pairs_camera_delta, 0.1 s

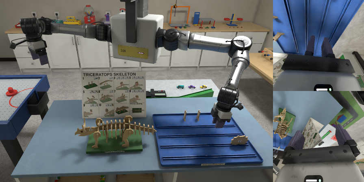R -516 -169 999, 0 85 53, -73 -37 58, 94. L 422 169 970, -2 84 54, 5 54 -84, 24. Base. Camera 813, 0 -84 -53

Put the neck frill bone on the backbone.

R: position x=+0 y=+0 z=+0 | L: position x=+54 y=+6 z=-1 rotation rx=-0.2 ry=+0.3 rz=-0.1 | base forward=+0 left=+0 turn_left=+0.0
